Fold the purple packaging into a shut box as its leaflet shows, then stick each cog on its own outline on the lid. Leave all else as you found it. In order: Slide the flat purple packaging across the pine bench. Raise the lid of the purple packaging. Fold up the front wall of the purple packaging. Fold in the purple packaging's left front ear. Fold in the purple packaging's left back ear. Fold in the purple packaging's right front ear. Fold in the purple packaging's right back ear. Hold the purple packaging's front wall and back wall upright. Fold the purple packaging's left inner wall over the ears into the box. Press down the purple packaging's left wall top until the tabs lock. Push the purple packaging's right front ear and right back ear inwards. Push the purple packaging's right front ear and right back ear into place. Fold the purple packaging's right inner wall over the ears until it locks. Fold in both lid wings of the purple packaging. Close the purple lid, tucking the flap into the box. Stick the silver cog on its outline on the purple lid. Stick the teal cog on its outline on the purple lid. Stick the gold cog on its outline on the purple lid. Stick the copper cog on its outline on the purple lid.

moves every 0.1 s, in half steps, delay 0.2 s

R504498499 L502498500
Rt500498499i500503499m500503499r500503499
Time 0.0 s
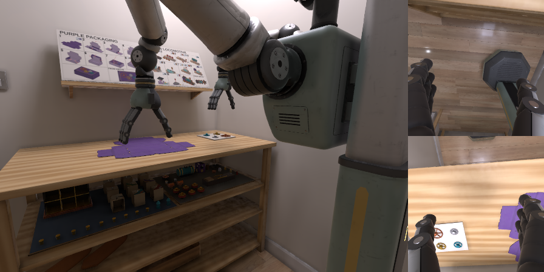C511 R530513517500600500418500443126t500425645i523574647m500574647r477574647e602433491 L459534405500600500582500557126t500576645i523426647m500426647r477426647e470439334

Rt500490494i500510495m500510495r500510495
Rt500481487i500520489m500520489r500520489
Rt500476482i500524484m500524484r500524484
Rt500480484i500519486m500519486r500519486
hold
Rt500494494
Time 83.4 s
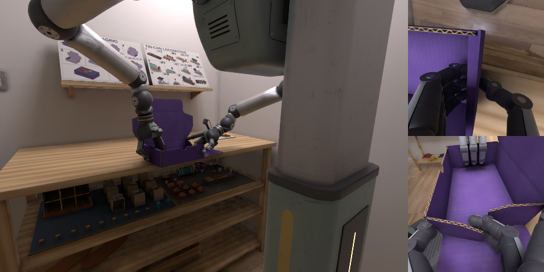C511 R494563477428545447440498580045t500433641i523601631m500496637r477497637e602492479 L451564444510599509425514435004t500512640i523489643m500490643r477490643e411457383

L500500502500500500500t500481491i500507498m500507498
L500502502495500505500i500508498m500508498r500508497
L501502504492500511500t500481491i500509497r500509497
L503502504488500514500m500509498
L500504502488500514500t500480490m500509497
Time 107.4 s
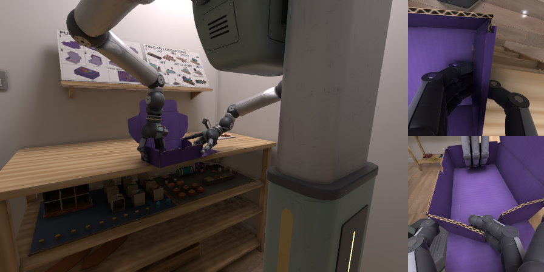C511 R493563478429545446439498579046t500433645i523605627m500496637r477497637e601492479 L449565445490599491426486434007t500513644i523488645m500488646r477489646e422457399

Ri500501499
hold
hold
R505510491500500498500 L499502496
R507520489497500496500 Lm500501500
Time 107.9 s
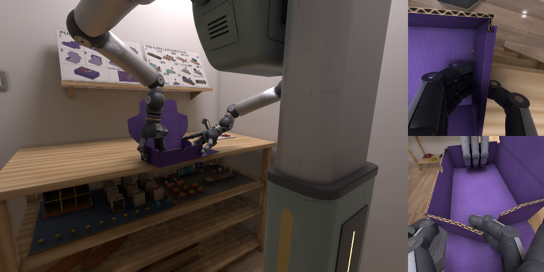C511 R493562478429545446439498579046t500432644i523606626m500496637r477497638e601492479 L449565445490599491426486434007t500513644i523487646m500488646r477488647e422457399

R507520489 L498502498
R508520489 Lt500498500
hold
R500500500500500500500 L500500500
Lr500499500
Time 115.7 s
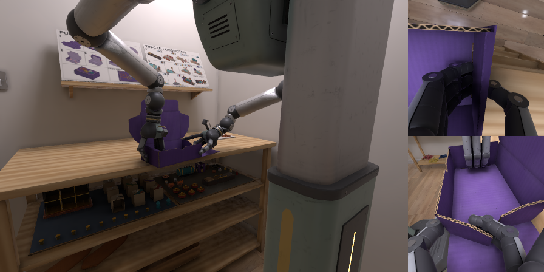C511 R493563476428544446439498580033t500445644i523603628m500496637r477502635e601493478 L449565445490599491426486434007t500513645i523488646m500488647r477488647e422457399

hold
hold
L498498498507500491500
L497494496514498484500
L495490497519498479500i500501499
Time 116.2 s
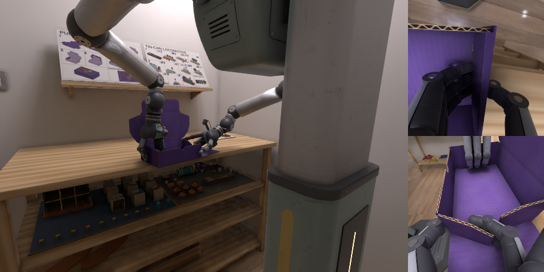C511 R493563476428544446439498579033t500446645i523604627m500496637r477503635e601493478 L449565445490599492426487434007t500513645i523488646m500488646r477488647e422457399

L495488497521498477500t500498499
L497488496521498479500
L498490498518500481500
L498494500510500488500
hold
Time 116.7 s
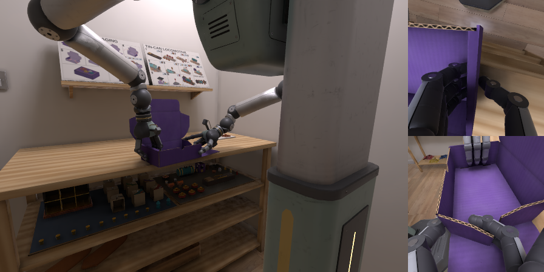C511 R493563476428544446439498579033t500446645i523604627m500496637r477503635e601493478 L449563444509599509428513432007t500512644i523487646m500488647r477488647e410458382

Lm500503499
Li500502500
Lt500496498i500504499m500505498
L500498500t500487494i500509497m500510496r500507497
Lt500479488i500513494m500514493r500513494
Lt500475485i500515493m500517492r500514494
Li500515493
L500502500495500505500i500515493
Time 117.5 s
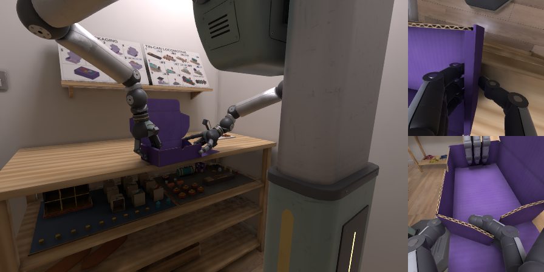C511 R493563476428544446439498579033t500446645i523604627m500496637r477503635e601493478 L448562444512598512428517433003t500510643i523489646m500489646r477489646e408458378

L500504500488500512500
L500506502484500516500
L500508502484500518500
L500508500484500516500
L500512500484500516500
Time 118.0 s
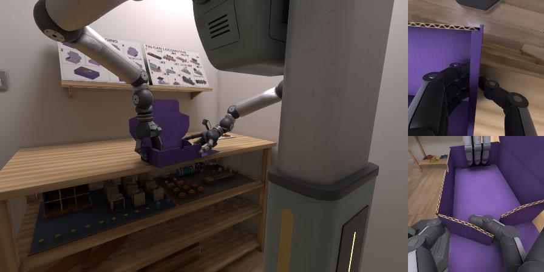C511 R493563476428544446439498579033t500446645i523604627m500496637r477503635e601493478 L449563444504600504427505432003t500510643i523489645m500490646r477490646e412458385

L498514498482500517500r500511496e542502557
L498518498482500517500e547500558
L498520498484500518500e548496556
L495522497484500516500t500475486i500511497m500513496r500513495e550496554
L495522495489500510500e535502535
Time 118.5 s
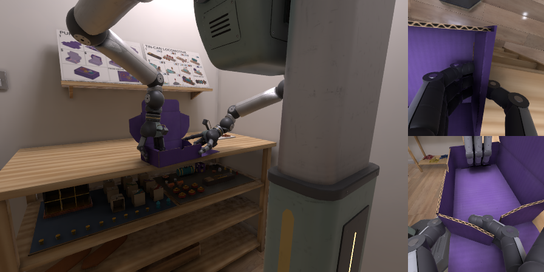C511 R493563476428544446439498579032t500446646i523604627m500496637r477504635e601493478 L449564445489599490428485432003t500512643i523491644m500491644r477491645e422456399

L493520495
hold
hold
L493524493
L493526495
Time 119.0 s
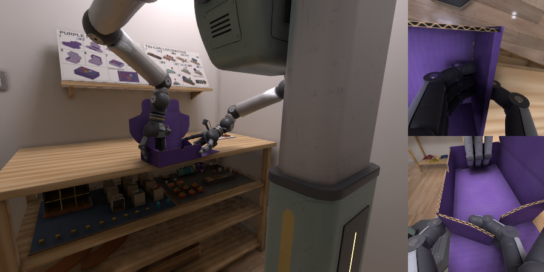C511 R493563476428544446439498579032t500446646i523604627m500496637r477504635e601493478 L449564445483597485429477433003t500513644i523491644m500491644r477491645e428454406

L493528495
L493530495
L493534495
L493534495
L493532495
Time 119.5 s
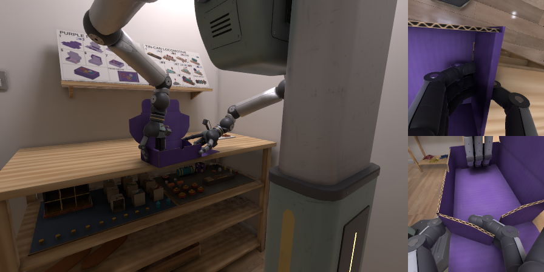C511 R493563476428544446439498579032t500447646i523604627m500496637r477504635e600493478 L449564445483597485429477433003t500513644i523492644m500492644r477492644e428455406

L495530495498500500500
hold
hold
L493530495494500503500
L493530495491500507500
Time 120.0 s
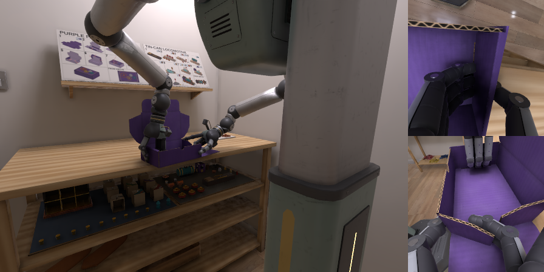C511 R493563476428544446439498579032t500447646i523604627m500496637r477504635e600493478 L450565445482597484429476433003t500514644i523492644m500493644r477493644e429455407

L495530495487500510500
L493530495488500512500e547516534
L493530493488500512500e549512533
L493530493488500512500e551512531
L491530493488500512500e550520527
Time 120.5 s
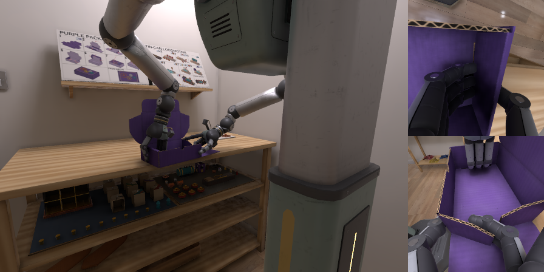C511 R493563476428544446439498579032t500447646i523604627m500496637r477504635e600493478 L450565446474594477432465436004t500515644i523493643m500493644r477493643e436456412

L491528491489500510500e544520522
L491528491493500505500
hold
hold
L491516491501500496500t500473487i500506499m500507498r500507499e489498493
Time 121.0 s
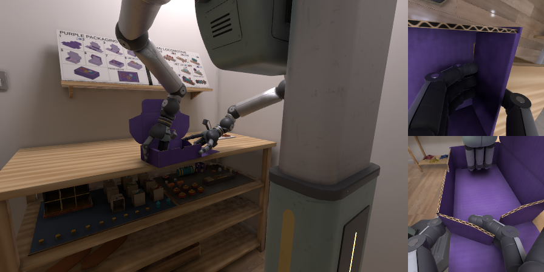C511 R493563476428544446439498579032t500447646i523604627m500496637r477504635e600493478 L450566446468590471434457438005t500517645i523494643m500494643r477494643e445455418

L491506491508500489500t500476489i500504499m500505499r500505499e463480481
L490504489514498482500t500479491i500503500m500505499r500504500
L493502491517498479500t500482492i500504499m500505499r500504499
L492502489523500475500t500484493
L492502489526500470500t500486494
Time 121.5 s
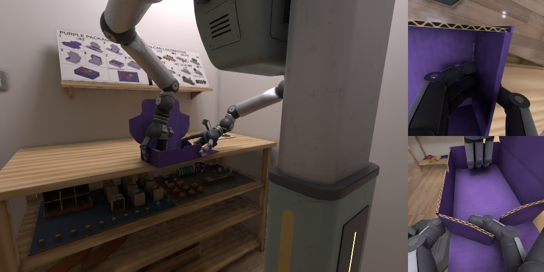C511 R493563476428544446439498579032t500446646i523604627m500496637r477504635e601493478 L450565445478596480430470435005t500514645i523491645m500492645r477492645e437451414

L492502489528500468500t500487495
L495502491530500467500t500488495m500508497
L495502491530500467500t500489495
L495502491529500466500t500490496e446516403
L497502492528500468500e457516407
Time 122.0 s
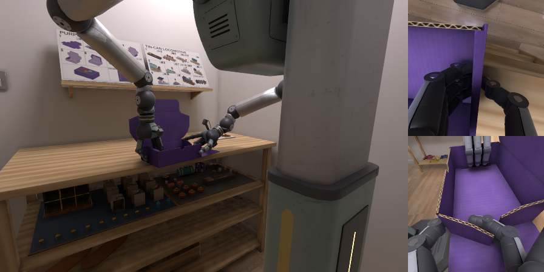C511 R493563476428544446439498579032t500446646i523604627m500496637r477504635e601493478 L449564445505600506427508432004t500512644i523490646m500490646r477490646e415449392

L497502494526500472500t500491497e468522418
L499502496518500481500t500492497
hold
L502500498
hold
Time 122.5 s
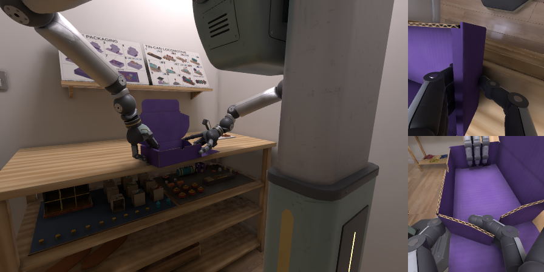C511 R493563476429544446439498579032t500446646i523604627m500496637r477504635e601493478 L448565444527593526432537437004t500511644i523488646m500489647r477489646e405453370

Rt500492499i500499502r500499500 Lt500493498i500508496r500509496
Rt500502502i500497503r500499500
Rt500496500r500501500
Rt500490498r500502501
Rt500484496i500496504 Lt500494499i500509496m500510495
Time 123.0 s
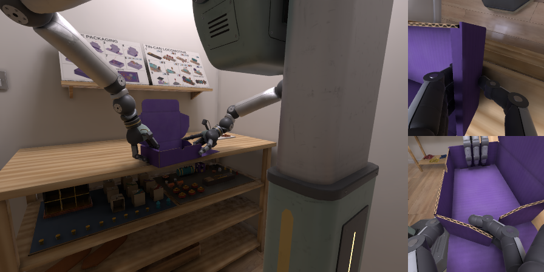C511 R493563476429544446439498579036t500443646i523604628m500496637r477502634e601493478 L448565444527593526432537437004t500511644i523488646m500489647r477489646e404453370

Rt500484495
Rt500490497r500501501
Rt500494499i500498501
Ri500503497
Rt500497500
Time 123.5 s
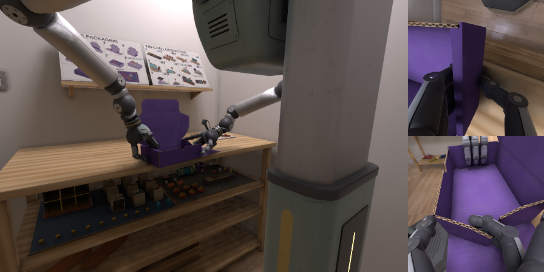C511 R492563476428544446439498579052t500427642i523604628m500496637r477502633e601493478 L448565444527593526432537437005t500511644i523488646m500489647r477489646e404453370

hold
Rt500496499
Rt500496499
R512516498t500493498i500498502
R510506503t500493497
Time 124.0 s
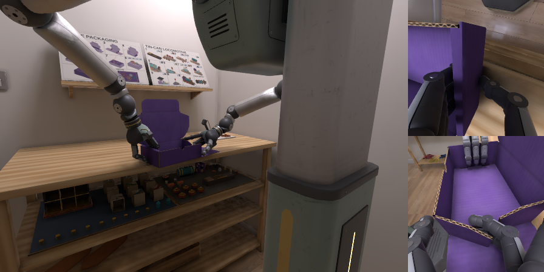C511 R492563476429544446439498579057t500422641i523606625m500496637r477502633e600493478 L448565444527593526432537437005t500511644i523488646m500489647r477489646e404453370

R509494507t500492497 L500500500
R505490518t500492496i500498502
R500490516t500493496
Rt500492495
Rt500493495
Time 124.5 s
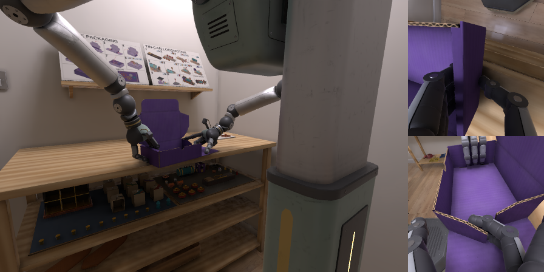C511 R493562479429545446439499579068t500411637i523604628m500496637r477503634e601492479 L448565444527593525432537437005t500512644i523488646m500489647r477489646e404453369

Rt500493495 L502498498500500500500t500493497i500509495
R500496502t500496497 Lt500485494i500514493m500515493r500514493
R497494510 L502500500t500479489i500517491m500519490r500517491
R497492525t500501500 Lt500479490r500517491
R499490538t500501500 Li500518491m500519490r500517491
